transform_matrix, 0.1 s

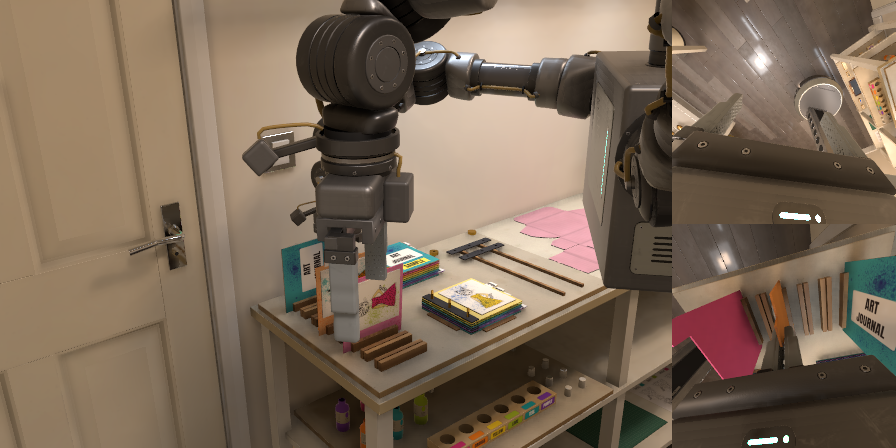R 601 -201 937, 0 0 -100, 77 -64 0, 4. L 384 501 1247, 0 0 -100, 0 -100 0, 110. Base. Camera 258 1029 1521, 25 -90 -35, -97 -25 -4
right matrix: 0.642 0.767 -0.001 0.601 0.767 -0.642 0.000 -0.201 -0.001 0.000 -1.000 0.937; gripper: 0.004
left matrix: 1.000 0.000 0.000 0.384 0.000 -1.000 0.000 0.501 0.000 0.000 -1.000 1.247; gripper: 0.110
base: 0.000 0.000 0.000

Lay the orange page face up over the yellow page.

right matrix: 0.642 0.767 0.001 0.601 0.767 -0.642 0.000 -0.201 0.001 0.000 -1.000 0.955; gripper: 0.000
